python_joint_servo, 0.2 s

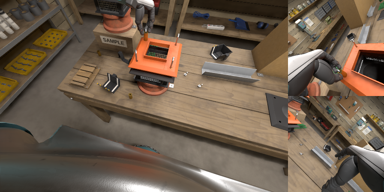R joints 113 92 -72 128 86 -76 32, 442 -379 321, 10 1 -100, 99 9 10, 95, tips 15 -8 124, 24 101 126, 7 102 125. L joints -46 143 56 99 94 -38 33, 599 136 246, 3 -4 -100, -87 49 -5, 13, tips 14 -31 125, 25 -61 127, 6 -58 125. Torso joints 220. Base. Camera 168 18 514, 45 13 -88, 27 -96 0
right.servo_j([1.974, 1.613, -1.260, 2.228, 1.492, -1.335, 0.554])
right.gripper.move(0.095)
right.move_thumb(0.015, -0.008, 0.124)
right.move_index(0.024, 0.101, 0.126)
right.move_middle(0.007, 0.102, 0.125)
left.servo_j([-0.798, 2.499, 0.974, 1.720, 1.643, -0.662, 0.580])
left.gripper.move(0.013)
left.move_thumb(0.014, -0.031, 0.125)
left.move_index(0.025, -0.061, 0.127)
left.move_middle(0.006, -0.058, 0.125)
torso.move(0.220)
base.move(0.000, 0.000, 0.000)

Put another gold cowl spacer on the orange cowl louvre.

right.servo_j([1.974, 1.612, -1.260, 2.228, 1.492, -1.336, 0.555])
right.move_thumb(0.015, -0.009, 0.125)
right.move_index(0.024, 0.102, 0.126)
left.servo_j([-0.763, 2.477, 0.982, 1.701, 1.690, -0.706, 0.549])
left.gripper.move(0.030)
left.move_thumb(0.015, -0.021, 0.125)
left.move_index(0.024, -0.072, 0.126)
left.move_middle(0.006, -0.070, 0.125)
